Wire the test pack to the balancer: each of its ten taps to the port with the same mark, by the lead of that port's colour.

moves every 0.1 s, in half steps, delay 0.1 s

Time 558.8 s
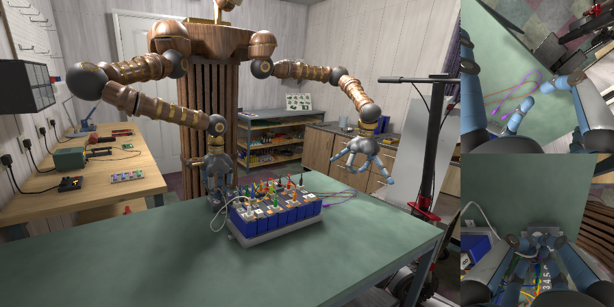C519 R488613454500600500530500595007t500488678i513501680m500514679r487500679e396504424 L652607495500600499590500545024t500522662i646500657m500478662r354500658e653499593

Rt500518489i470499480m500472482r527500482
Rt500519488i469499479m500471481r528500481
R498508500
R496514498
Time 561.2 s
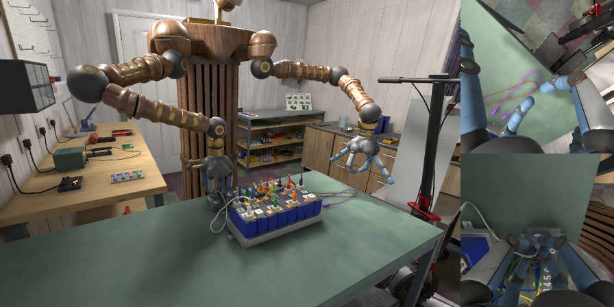C519 R488616454500600500530500595007t500488679i513501680m500514679r487500679e396506424 L652607495500600499590500545024t500522662i646500657m500478662r354500658e653499593

Rt500516491i474499483m500476485r523500485 Le503470478
Rt500514492i476499485m500478487r521500487 Le504448468
Ri477499485m500479487 Le506436460
Le500436456
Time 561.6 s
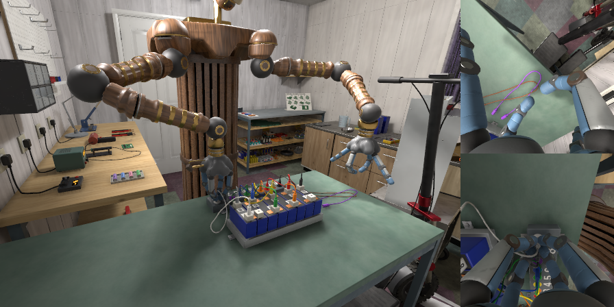C519 R488616454500600500530500595007t500488679i513501680m500514679r487500679e396506424 L652607495500600500590500545024t500522662i646500657m500478662r354500658e654492590

Re502498498 Le498436456
Rt500515491i475499484m500477486r522500486 Le496442456
Rt500517490i473499482m500475484r525500484 Le494444454
Rt500518488i470499480m500472482r527500482 Le490448448
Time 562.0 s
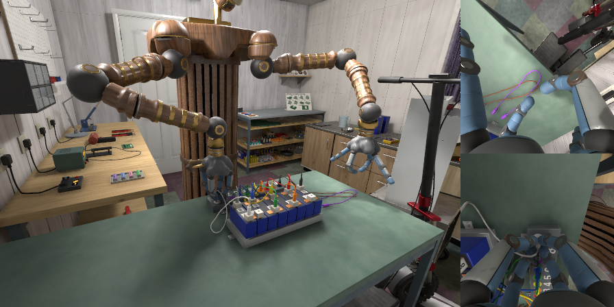C519 R488615453500600500530500595007t500488679i513501680m500514679r487500679e396506424 L652607495501600500590500545024t500522662i646500657m500478662r354500658e654477582

Rt500517490i472499482m500474484r525500484 Le488448449
Rt500514492i477499486m500479488r521500488 L496496500e488456453
Rm500479487 Le486458451
Rr521500487 Le484462449
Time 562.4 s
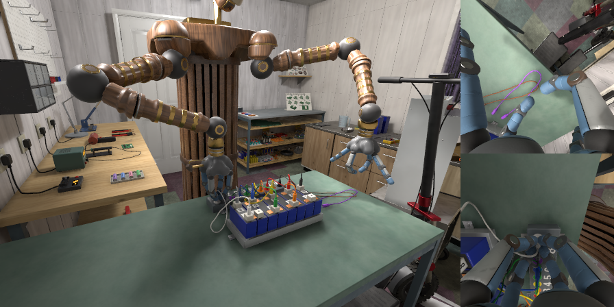C519 R488615453500600500530500595007t500488679i513501680m500514679r487500679e396506424 L652607495500600499589500545024t500522662i646500657m500478662r354500658e652465572

hold
Le495496484
Ri476499485m500478487
hold
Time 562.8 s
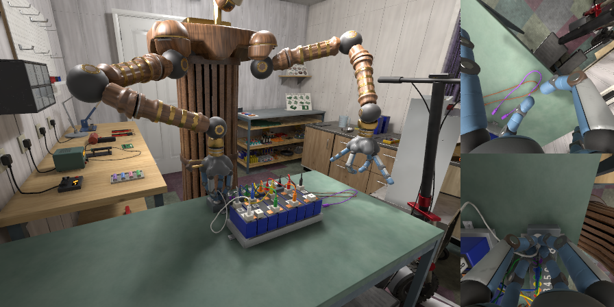C519 R488615453500600500530500595007t500488679i513501680m500514679r487500679e396506424 L652607495500600499590500545024t500522662i646500657m500478662r354500658e649459566

hold
R496504500t500513492i478499486m500480488r520500488 L498498502502500500500e504514500
R496506500t500505495i488499491m500489492r511500492 L498500502502500502500e508524510
R498506500t500494498i503499496m500502497r497500497
R498504500t500488500i511499499m500510500r489500500 L496500502
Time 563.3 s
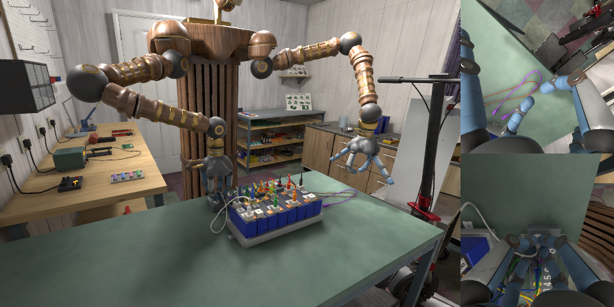C519 R488616453500600500530500595007t500488679i513501680m500514679r487500679e396506424 L652607495500600500590500545024t500522662i646500657m500478662r354500658e650460567

R498486500t500487501i512499500m499511501r488500501
R496466502t500491502i511499501m499511502r488500502
R496458502t500497501i505500501m499504501r495500501
R498456502500502500500i501500500m500501500r499500500
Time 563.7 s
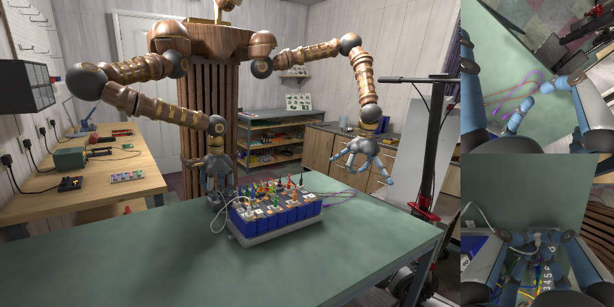C519 R488613453500600500530500595030t500475679i524500678m500524679r476500678e396504424 L652607495499600500590500544024t500522662i646500657m500478662r354500658e650461567

R500440502t500501500r501500500
R498422502i499500500
R498412502
R498406500e496430500 Le500504496
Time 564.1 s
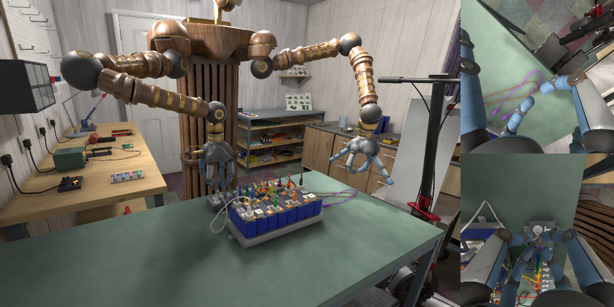C519 R488599453500600500531500595031t500475679i525500679m500525679r475500679e394495423 L652607495499600500590500544024t500522662i646500657m500478662r354500658e650461567

R502400496
R506400494
R506418494500498500500
R506440496
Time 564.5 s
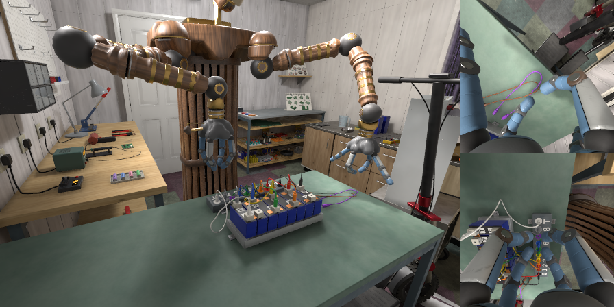C519 R489578453500600499531501595031t500475679i525500679m500525679r475500679e392480424 L652607495499600500590500544024t500522662i646500657m500478662r354500658e650461567

R502468498
R498490500
hold
hold
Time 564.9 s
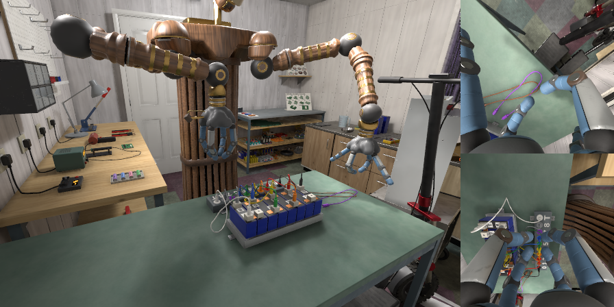C519 R490570452500600499530501595031t500475679i525500679m500525679r475500679e392475425 L652607495499600500590500544024t500522662i646500657m500478662r354500658e650461567

L502526502500498498500e512546509
L506556504500496498500e521586521
L510570504498494500500e521608531
L510568502498494498500e513606529
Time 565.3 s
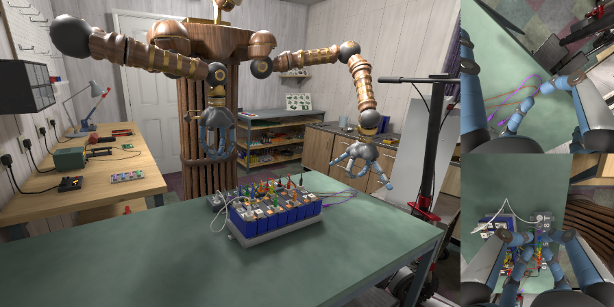C519 R490570452500600499530500595031t500475679i525500679m500525679r475500679e392475425 L653615495500600501589500546024t500522662i646500657m500478662r354500658e652469570

Re506498500 L504560504e507594524
L498546502e503578518
L500530500e501558512
L496528502e498550508
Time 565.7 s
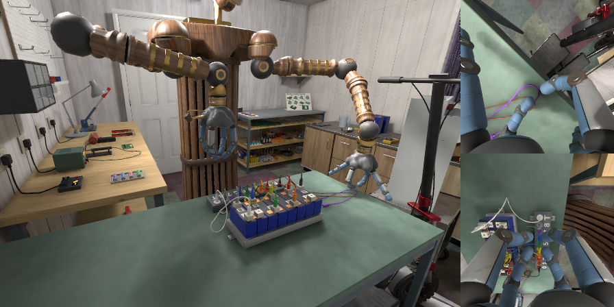C519 R490569452500600499530501595031t500475679i525500679m500525679r475500679e392474425 L654627495500600500588500548024t500522662i646500657m500478662r354500658e654489577

L496520502e498538506
L498514500e498528500
R498500502 L498508502e498522502
L498500500e498512500
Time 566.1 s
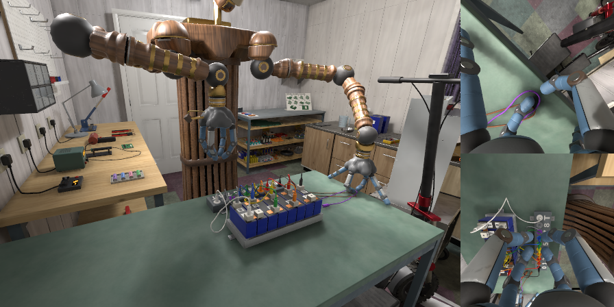C519 R490570452500600499530500595031t500475679i525500679m500525679r475500679e392474425 L654632495500600500588500548023t500522662i646500657m500479662r354500658e654498579

Le500502492
hold
Lt500500501m499499501
Lt500498501m499501501
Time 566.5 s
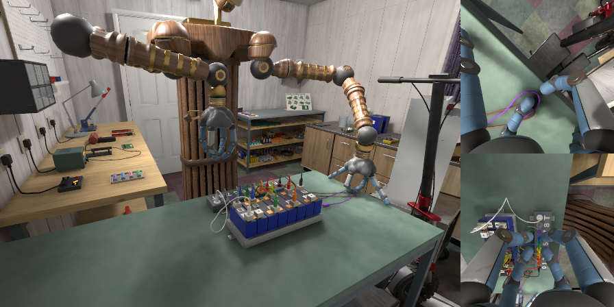C519 R490570452500600499530501595031t500475679i525500679m500525679r475500679e392474425 L654632496501600500588499548023t500522662i646500657m500479662r354500658e654498579

Lt500496501m500504501
Lt500495501
Lt500495500m500505500
Lt500495500m500505500
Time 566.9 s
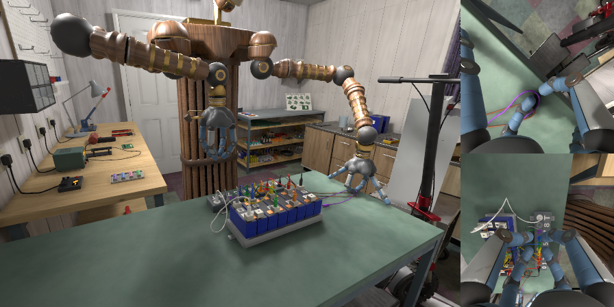C519 R490570452500600499530501595031t500475679i525500679m500525679r475500679e392474425 L654632495501600500588499548015t500517663i646500657m500482663r354500658e654498579

Lt500495500m500505500
Lt500495500m500504500
Lt500495500m500504500
Lt500496500m500504500
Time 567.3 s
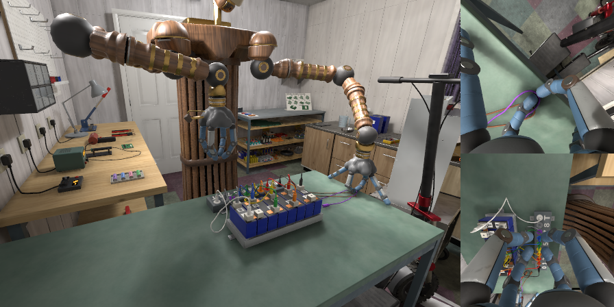C519 R490570452500600499530500595031t500475679i525500679m500525679r475500679e392474425 L654632495501600500588499548003t500511662i646500657m500488662r354500658e654498579

Lt500496501m500504501
Lt500496501m500504501
L498500502t500495500m500505500
Lt500494500m500507501
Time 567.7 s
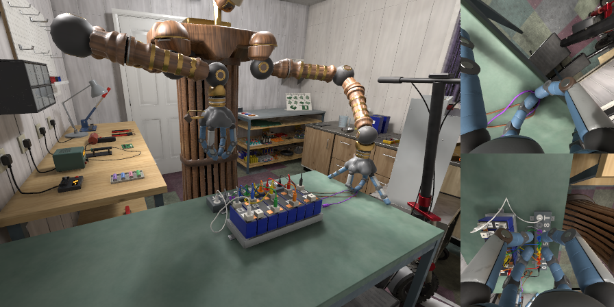C519 R490570452500600499530501595031t500475679i525500679m500525679r475500679e392474425 L654631495501600500588499548000t500507664i646500657m500490664r354500658e654498579

Lt500496496i498500501m500507495r501500501
Lt500491492i495500505m500514489r505500504
Lt500487488i492500507m500520483r509500507
Li492500506m500519485r508500507
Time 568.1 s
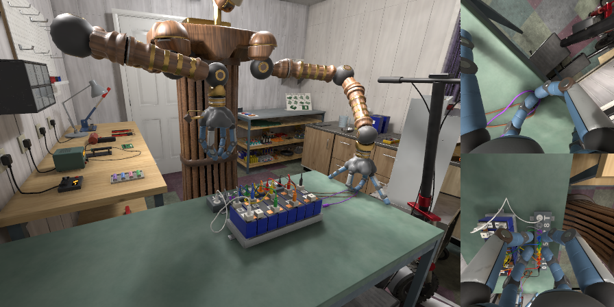C519 R490570452500600499530500595031t500475679i525500679m500525679r475500679e392474425 L654631495501600500588499548000t500507664i643500660m500491664r357500660e654498579

Li492500506r508500506
Li492500506r508500506
Li492500506r508500506
Lr508500505
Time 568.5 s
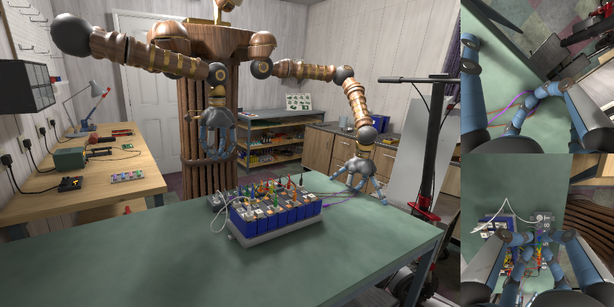C519 R490570452500600499530500595031t500475679i525500679m500525679r475500679e392474425 L654631495501600500588499548000t500506664i637500665m500491664r364500666e654498579

L498500502i492500506r508500505
L498490502r507500505
L498478502i492500505r508500505
L498464502i496500503r508500505
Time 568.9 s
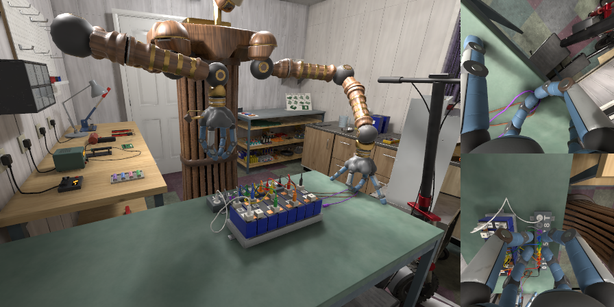C519 R490570452500600499530500595031t500475679i525500679m500525679r475500679e392474425 L654630496501600500588499548000t500506664i632500669m500491664r369500670e654497579

L498454502r503500502
L498448502i497500502r504500502
L496444500i499500501e502464502
L498440500r502500501e500460502
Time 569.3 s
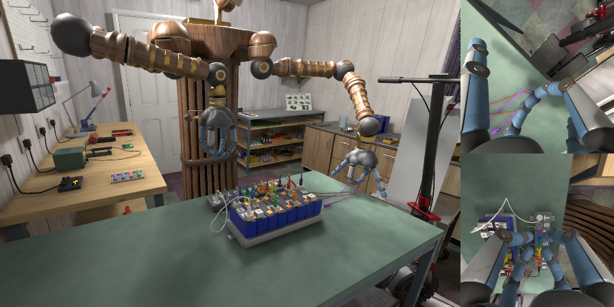C519 R490570452500600499530501595031t500475679i525500679m500525679r475500679e392474425 L654620496501600500588499548000t500506664i628500672m500491664r376500674e654491582

L498442500r502500501e500468504
L498442500r503500501e498468506
L498444502i501500499r502500501e498466504
L496442502r502500501e498468506
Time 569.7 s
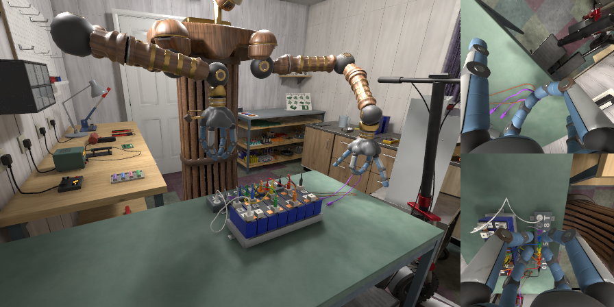C519 R490570452500600500530500595031t500475679i525500679m500525679r475500679e392474424 L654608496501600500588499548000t500506664i628500672m500491664r379500675e654482584

R498496500500500500500 L498438500r503500501e496464504
L496444502i497500502r502500501e496468502
L496440500i495500503r502500501e496470504
L496440498i496500502r502500501e496468502
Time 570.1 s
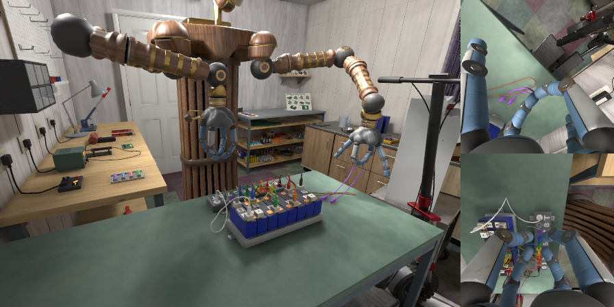C519 R490569452500600500530500595031t500475679i525500679m500525679r475500679e392474425 L654594496501600500588499548000t500506664i628500672m500491664r382500676e653474587

L492444498e494468500
L490442496i498500501r501500500e494468498
L488442497i497500502r501500500e494470498
L488442497i496500502r501500500e494470498
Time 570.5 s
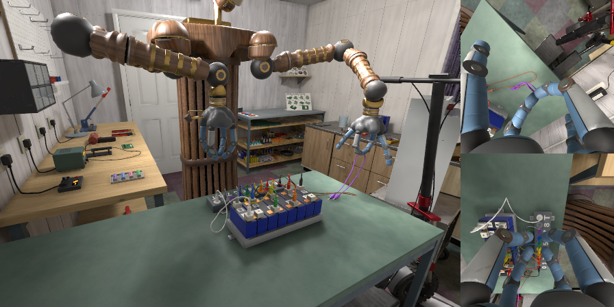C519 R490569452500600500530500595031t500475679i525500679m500525679r475500679e392474425 L653582495501600500588499548000t500506664i624500674m500491664r384500677e652466589

L486444495i498500501e494472496
L486444493e494474494
L484444495i499500500e492472494
L484444493e492472494
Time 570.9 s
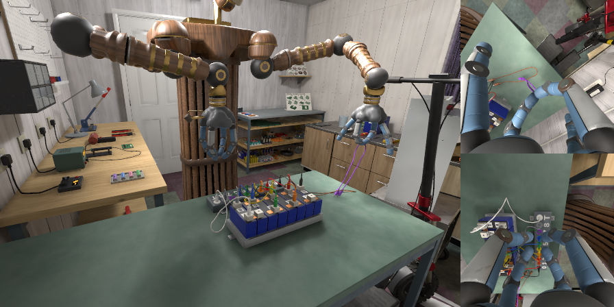C519 R490570452500600500530500595031t500475679i525500679m500525679r475500679e392474425 L650570493501600500588499548000t500506664i621500675m500491664r385500677e650458589

L482444493e498494500
L482444493i497500501e502508506
L484446495i497500501
L484444493i497500501e500496496
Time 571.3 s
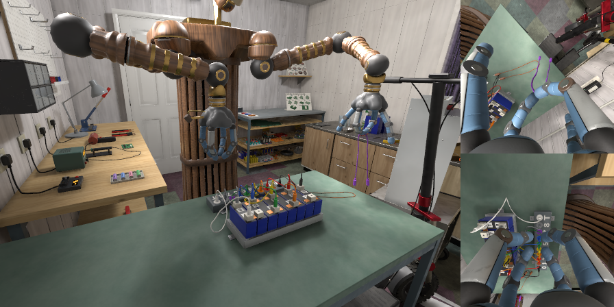C519 R490570452500600500530500595031t500475679i525500679m500525679r475500679e392474425 L647557491501600500588499548000t500506664i618500676m500491664r385500677e649455591

L484444493e504512500
L484450493e504512498
L486458495e500496492
L490474498
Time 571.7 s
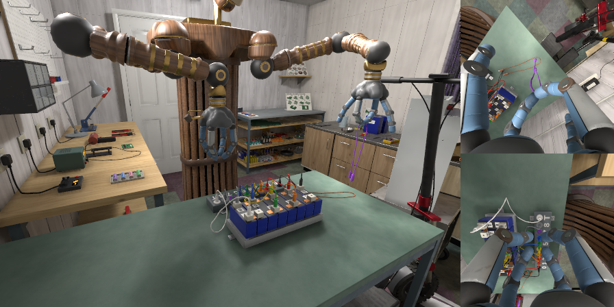C519 R490570452500600500530500595031t500475679i525500679m500525679r475500679e392474425 L644546489501600500588499548000t500506664i616500677m500491664r385500677e649455592

L494490500
hold
hold
hold
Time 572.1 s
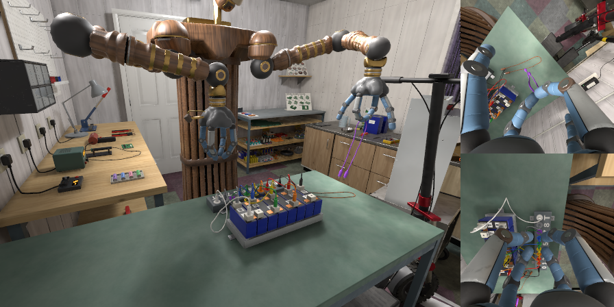C519 R490570452500600500530500595031t500475679i525500679m500525679r475500679e392474424 L643544489501600500588499548000t500506664i616500677m500491664r385500677e649453592

L498498502
hold
hold
hold
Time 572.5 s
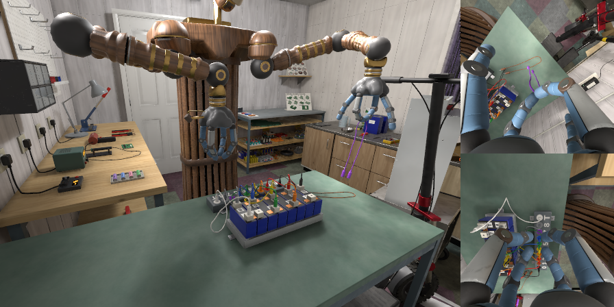C519 R490570452500600500530500595031t500475679i525500679m500525679r475500679e392474424 L643544489501600500588499548000t500506664i616500677m500491664r385500677e649453592

hold
hold
hold
hold
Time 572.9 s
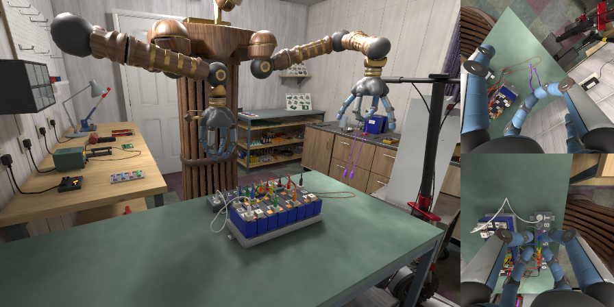C519 R490570452500600500530500595031t500475679i525500679m500525679r475500679e392474424 L643544489501600500588499548000t500506664i616500677m500491664r385500677e649453592

hold
hold
hold
hold
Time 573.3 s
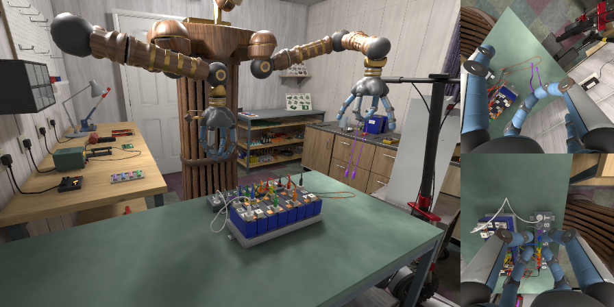C519 R490570452500600500530500595031t500475679i525500679m500525679r475500679e392474424 L643544489501600500588499548000t500506664i616500677m500491664r385500677e649453592

hold
hold
hold
hold
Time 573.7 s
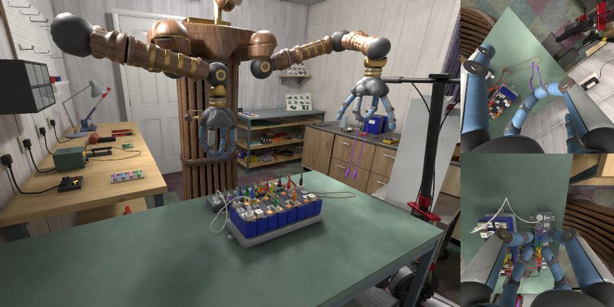C519 R490570452500600500530500595031t500475679i525500679m500525679r475500679e392474424 L643544489501600500588499548000t500506664i616500677m500491664r385500677e649453592

hold
hold
hold
hold
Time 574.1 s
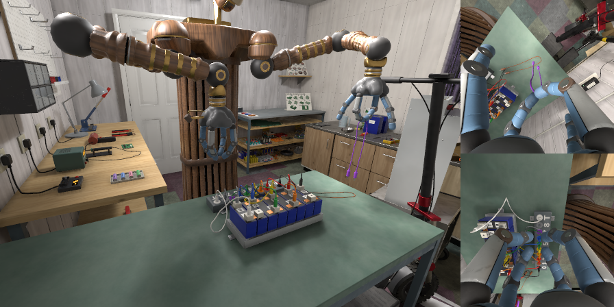C519 R490570452500600500530500595031t500475679i525500679m500525679r475500679e392474424 L643544489501600500588499548000t500506664i616500677m500491664r385500677e649453592

hold
hold
hold
hold
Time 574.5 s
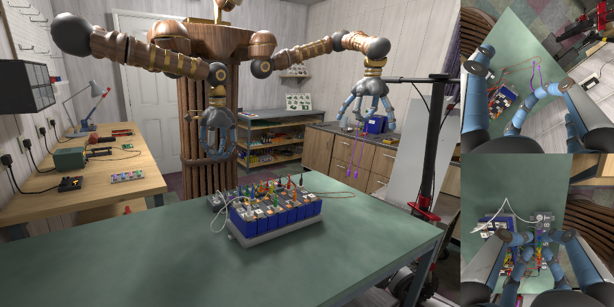C519 R490570452500600500530500595031t500475679i525500679m500525679r475500679e392474424 L643544489501600500588499548000t500506664i616500677m500491664r385500677e649453592

hold
hold
hold
hold
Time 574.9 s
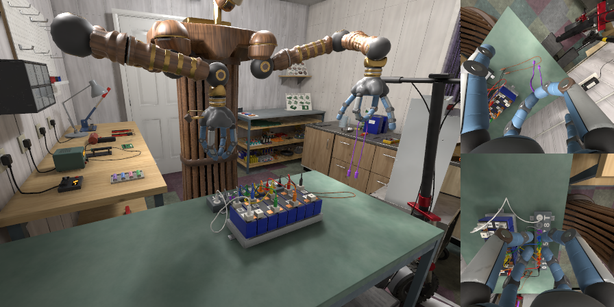C519 R490570452500600500530500595031t500475679i525500679m500525679r475500679e392474424 L643544489501600500588499548000t500506664i616500677m500491664r385500677e649453592

L492500492500484500500
L485504483500466500500
L481508473500450500500e498492458
L476510467500438500500e504512458
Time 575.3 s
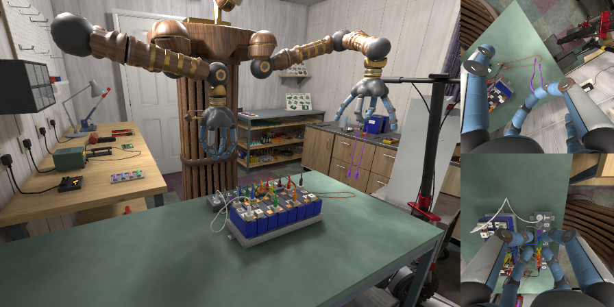C519 R490570452500600500530500595031t500475679i525500679m500525679r475500679e392474425 L642545487500600500578500563000t500506664i616500677m500491664r385500677e649453590

L474512467500434500500e510532459
L474512467498434500500e506522458
L476512465498434500500e500504454
L476510465500432500500e496494448
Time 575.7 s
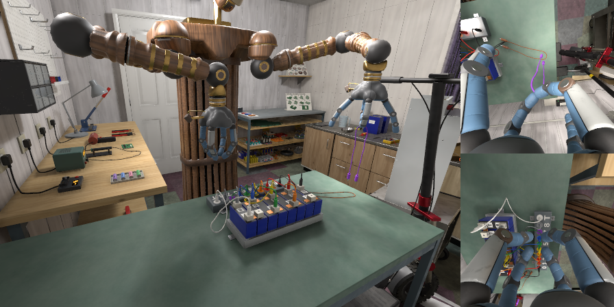C519 R490570452500600500530500595031t500475679i525500679m500525679r475500679e392474425 L637548478500600500537500593000t500506664i616500677m500491664r385500677e650456581

L474510465500432500500e494494448
L474512465500434500500e494498450
L476512467498436500500e494500456
L479510471498440500500e492496458
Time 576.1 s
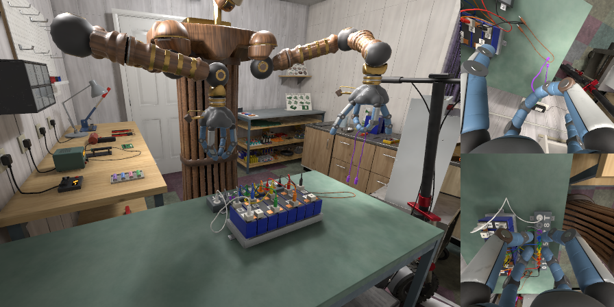C519 R490570452500600500530500595031t500475679i525500679m500525679r475500679e392474424 L632551470500600500486500599000t500506664i616500677m500491664r385500677e649454571

L483512481500456500500e494500466
L490512490500476500500e499508476
L494516496498490500500e501512486
L498516500
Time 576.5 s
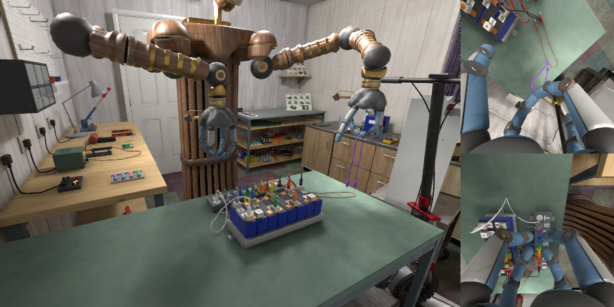C519 R490570452500600500530500595031t500475679i525500679m500525679r475500679e392474425 L629554466500600500459500591000t500506664i616500677m500491664r385500677e648453565

L498516502
L496518504
L494528510
L493536514
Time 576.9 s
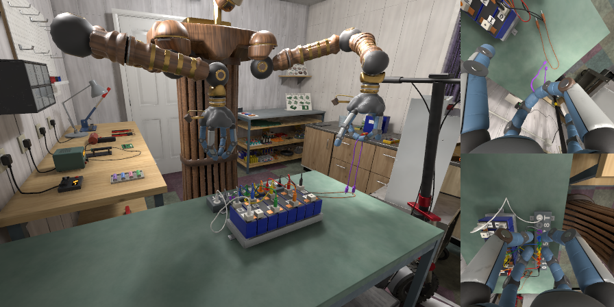C519 R490570452500600500530500595031t500475679i525500679m500525679r475500679e392474425 L629559466500600500458500591000t500506664i616500677m500491664r385500677e648456564

L489540519e506520500
L489542523e504516498
L487546527
L485546529
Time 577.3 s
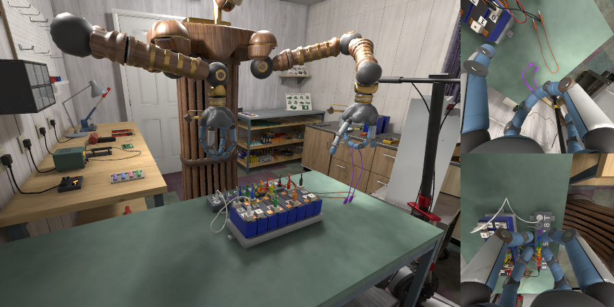C519 R490570452500600500530500595031t500475679i525500679m500525679r475500679e392474425 L627569470500600500459500591000t500506664i616500677m500491664r385500677e649459565

L484550535
L480554539e506526506
L478556543e506526508
L478554545e506528510
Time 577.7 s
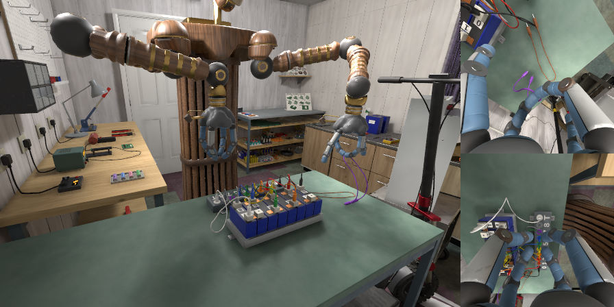C519 R490570452500600500530500595031t500475679i525500679m500525679r475500679e392474425 L623581477500600500459500591000t500506664i616500677m500491664r385500677e651465568

L478554547e507530512
L478556547e506532510
L476556547e506534510
L476556547e507536512
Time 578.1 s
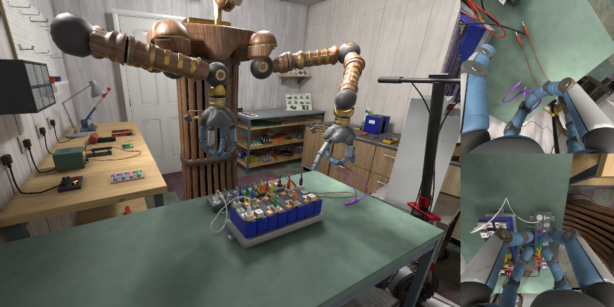C519 R490569452500600500530500595031t500475679i525500679m500525679r475500679e392474425 L618593487500600500459500591000t500506664i616500677m500491664r385500677e653470571

L478556547e504538510
L478554545e504538510
L476556547e505542512
L478556547e505540514
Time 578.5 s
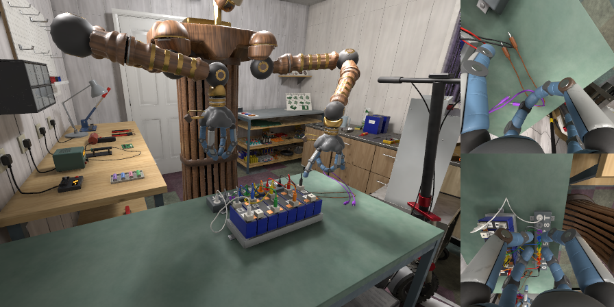C519 R490569452500600500530500595031t500475679i525500679m500525679r475500679e392474425 L613606497500600500459500591000t500506664i616500677m500491664r385500677e654478575

L476556545e502544510
L476554545e502542510
L478556547
L478554545
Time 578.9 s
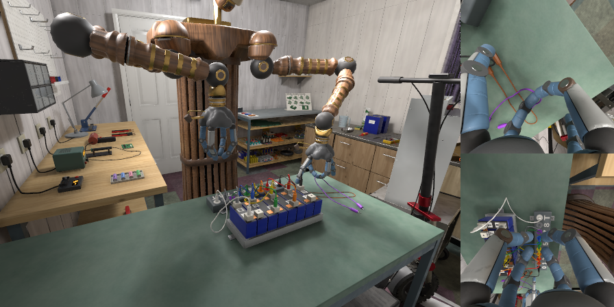C519 R490570452500600500530500595031t500475679i525500679m500525679r475500679e392474424 L608619507500600500459500591000t500506664i616500677m500491664r385500677e654487578

L480544537
L485532529
L493516516
hold
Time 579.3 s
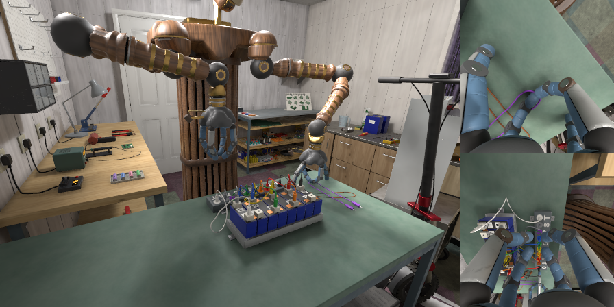C519 R490570452500600500530500595031t500475679i525500679m500525679r475500679e392474425 L605628514500600500459500591000t500506664i616500677m500491664r384500677e654496583

hold
hold
Le499496488
Le501474468
Le500454448
